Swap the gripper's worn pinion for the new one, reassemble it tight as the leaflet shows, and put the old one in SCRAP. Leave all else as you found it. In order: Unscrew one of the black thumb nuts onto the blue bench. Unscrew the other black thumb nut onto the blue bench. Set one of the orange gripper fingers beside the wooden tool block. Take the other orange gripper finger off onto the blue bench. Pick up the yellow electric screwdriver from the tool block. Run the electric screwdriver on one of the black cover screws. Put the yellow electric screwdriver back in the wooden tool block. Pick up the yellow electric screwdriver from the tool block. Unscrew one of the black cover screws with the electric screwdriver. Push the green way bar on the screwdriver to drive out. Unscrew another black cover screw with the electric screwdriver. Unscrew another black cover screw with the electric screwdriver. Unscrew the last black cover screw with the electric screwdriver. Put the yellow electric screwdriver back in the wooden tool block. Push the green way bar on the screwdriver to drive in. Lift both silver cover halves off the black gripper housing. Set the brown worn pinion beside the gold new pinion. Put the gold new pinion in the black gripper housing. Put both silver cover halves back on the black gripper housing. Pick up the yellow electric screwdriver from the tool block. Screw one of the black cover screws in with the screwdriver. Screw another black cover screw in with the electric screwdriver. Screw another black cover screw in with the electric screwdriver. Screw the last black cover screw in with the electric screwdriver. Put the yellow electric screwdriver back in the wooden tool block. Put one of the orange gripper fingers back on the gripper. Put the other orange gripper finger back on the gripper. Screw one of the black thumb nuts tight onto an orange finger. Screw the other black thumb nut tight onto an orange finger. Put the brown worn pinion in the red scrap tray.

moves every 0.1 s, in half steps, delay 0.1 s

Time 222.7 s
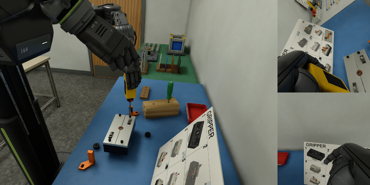C531 R491530340515578561586520453044t513501604i512578605m505537562r492534555l482533550e399522299 L491576396504600503473498596036t513486604i517438605m503438605r490438602l477442592e465521489

hold
hold
hold
hold
L499514504
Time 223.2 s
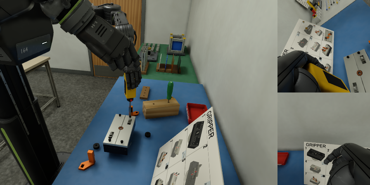C531 R491530340515578561586520453044t513501604i512578605m505537562r492534555l482533550e399522299 L491576396504600503473498596036t513486604i517438605m503438605r490438602l477442592e465520489

hold
hold
hold
hold
hold
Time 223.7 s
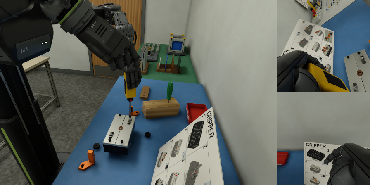C531 R491530340515578561586520453044t513501604i512578605m505537562r492534555l482533550e399522299 L491575396504600503473498596036t513486604i517438605m503438605r490438602l477442592e465520489

L499514504
hold
hold
hold
hold
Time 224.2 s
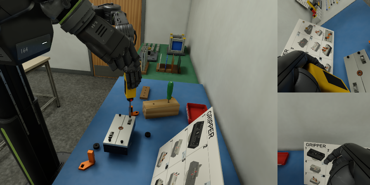C531 R491530340515578561586520453044t513501604i512578605m505537562r492534555l482533550e399522299 L491575396503600503473498596036t513486604i517438605m503438605r490438602l477442592e465520489

hold
hold
hold
hold
R503526545497492492500t500496500i500504500 L498490506
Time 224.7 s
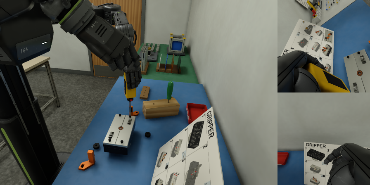C531 R491530340515578561586520453044t513501604i512578605m505537562r492534555l482533550e399522299 L491575396503600503473498596036t513486604i517438605m503438605r490438602l477442592e465520489

R504552589493486483500t500494500i500506500 L499466507499498501500
R504572622492482479500 L506454514492484509500
R502572630492482476500t500498500 L513452522484470515500
R499572633490480475500 L519462533477456523500e491498540
R498572632491480474500 L523472537472446526500e489502546
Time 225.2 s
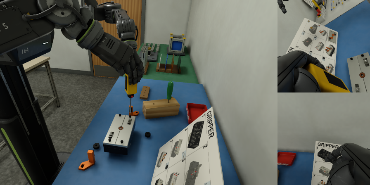C531 R493541357518579558592508461053t513495604i512584605m505537562r492534555l482533550e402527301 L493570398499600499466500594036t514486605i517438605m503438605r490438602l477442592e464519492

R501574629493480475500 L526478540471442530500e486504549
R503574629493480475500 L528482541469440532500
R505574627492482476500e556562552 L528482541469440532500
R503570620492482476500e550560555 L526482540468440530500
R499548585 L524480540469440529500
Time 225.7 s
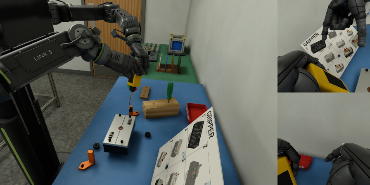C531 R494558385524579556596488475053t513495604i512584605m505537562r492534555l482533550e413540309 L498565405483595473428507570036t514486605i517438605m503438605r490438602l477442592e461520503

R497524543498494490500 L521482537472444529500
L513486525480460520500
hold
R497500497
L500498500
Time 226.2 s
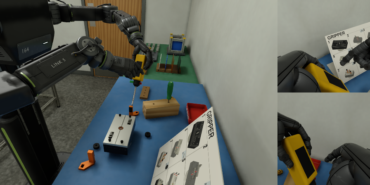C531 R494564396527579555596480481053t513495604i512584605m505537562r492534555l482533550e417545314 L503562411481584450408502539036t513486605i517438605m503438605r490438602l477442592e457522511

hold
hold
hold
hold
R497498497 L494496498
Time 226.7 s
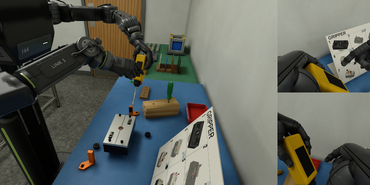C531 R494564396527579555596480481053t513495604i512584605m505537562r492534555l482533550e417545314 L503562411481584450408502539036t513486605i517438605m503438605r490438602l477442592e457522511

L494496498499500501500
R497500497
L496498499
hold
hold
hold
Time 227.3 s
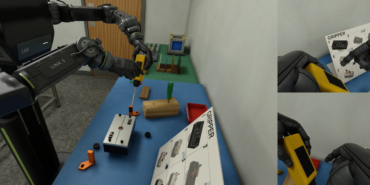C531 R494564396527579556596480481053t513495604i512584605m505537562r492534555l482533550e416545314 L503562410480584449408502539036t513486605i517438605m503438605r490438602l477442592e457522510

R505518515501502499500t500502500i500497500
R513540528503502500500t500508501i500492501r500500499
R518550534503502500500t500502500i500498500r500499500
R516546533503502500500t500504501i500496501r500499500
R510536528t501511501i501490501m500500498r500500498l500501499
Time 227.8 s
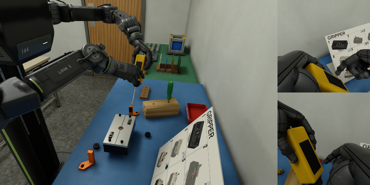C531 R497571400528578556596481480046t513500605i512579606m505537562r492534555l482533550e418549317 L503562410480584449408502539036t513486605i517438605m503438605r490438602l477442592e457522510

R505524521t500503500i500496500m500500501r500501500l500500501
R502512510t500506499i500494499m500500501l500500501
Rt500505499i500507499r500500501
Rt500507499
R499498499t500498500i500499500
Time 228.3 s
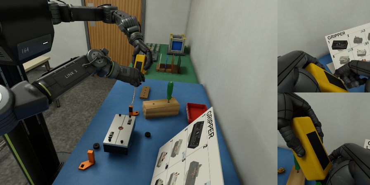C531 R498575403528578557596481479035t513508605i513575606m505537563r492534555l482533550e420553321 L503562410480584449408502539036t513486605i517438605m503438605r490438602l477442592e457522510

R501498499t500506500i500486500m500500499r500500499l500500499
Rt501515498i502478498m500500497r500500497l500500498
R501498499t501521497i502478497l501500498
R501498499m500500497l501500498
Rt501521495i502476494m500500497r500500498l501500498
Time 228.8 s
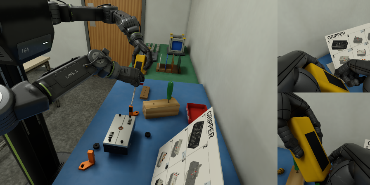C531 R499575403528578557596481479024t513515604i513566605m505537560r492534553l482533548e420553322 L503562410480584449408502539036t514486605i517438605m503438605r490438602l477442592e457522510

Rr500500498
Rt501522495i503476494m500500497r500500498l500500498
Rr500500498l500500498
Rm500500498r500500498
Rm500500498r500500498l500500498
R497498500
Rm500501498r500501499l500501499
hold
Rt500517496i501482496
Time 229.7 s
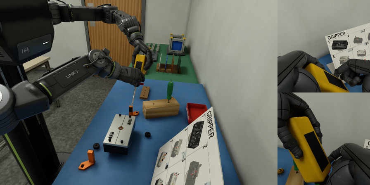C531 R499575403528578557596481479024t513515605i513565605m505538553r492534548l482534544e420553322 L503562410480584449408502539036t513486605i517438605m503438605r490438602l477442592e457522510

R497498500500500497500t500506499i500494499m500499500
Rt500499500i500501500m500499501r500499500l500499500
R494498500t500499500i501501500
R493496499t500498500i501502500
R490496499t500498500
R490490496t500494500i500505500m500500501r500500501l500500501
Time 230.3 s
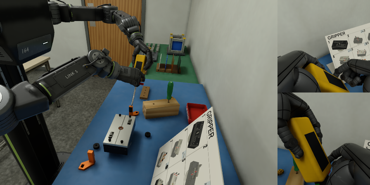C531 R499575403529577557596480479027t513513605i513568605m505537554r492533548l482533544e419553321 L503562410480584449408502539036t513486605i517438605m503438605r490438602l477442592e457522510

R483472483t500489500i500511500m500500505r500500503l501499502
R477450466i499512500m500499506l500500503e485464465 L500498503503504497500
R473434452501498499500i499505500m500500505r499501504l500500503e477452453 L512506516511522488500
R474430448i500499500m500500504l500500502e475448453 L527516530519544479500
R481450461i500497500r500500503 L541522541525560472500
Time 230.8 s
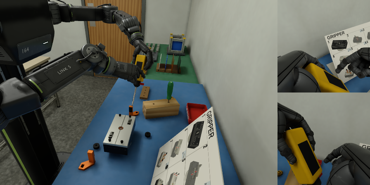C531 R496568398529577557596479479044t513502605i513581605m505536560r492534551l482532547e417549316 L503562411480585452410503543036t514486605i517438605m503438605r490438602l477442592e458522510

R490472481t499499500r500500502l500500501 L545524545528568469500
Rr500500502l500500501 L547526547529572464500
L544528547529572464500
Rl501500501 L544528547529572464500
L540530546531570466500
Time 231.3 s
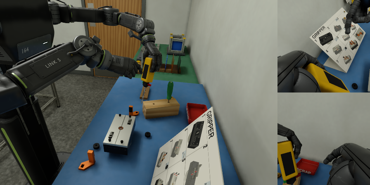C531 R494561393529577557596479479044t512501605i513578605m505536562r492534555l482532549e414544312 L514569422484597480442507581036t514486605i517438605m503438605r490438602l477442592e459525506

L533534538527560470500
Rl500501501 L524538530520546478500
L514526518512526487500
L503512508
hold
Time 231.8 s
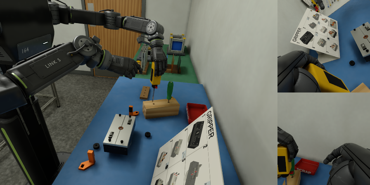C531 R494561393529577557596479479044t512501605i513578605m505536562r492534555l482533550e414544312 L522577430500600501482499598036t514486605i517438605m503438605r490438602l477442592e462529499

hold
hold
L497500500501502496500
L499506499501504493500
L497514500
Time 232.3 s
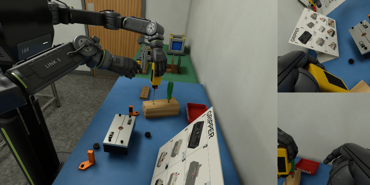C531 R494561393529577557596479479044t512501605i513578605m505536562r492534555l482533550e414544312 L522577430501600502482499598036t514486605i517438605m503438605r490438602l477442592e462529499

L497522500
L497532500t501467489m501511497r500504499
L496542499e503514487
L496552499e501520487
L497556500
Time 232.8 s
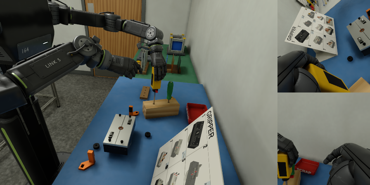C531 R494561393529577557596479479044t512501605i513578605m505536562r492534555l482533550e414544312 L522584430503600502484499599036t513486604i517438605m503438605r489438602l477442592e461532499

L497552500
L497544500t500474493i500514497m500508498r500503500
L496530502t500491499i500505499m500503499r500501500
L496518502t500501500i500499500m500499500r500499500l500499500
Lt500501500i500499500m500499500r500499500l500498500
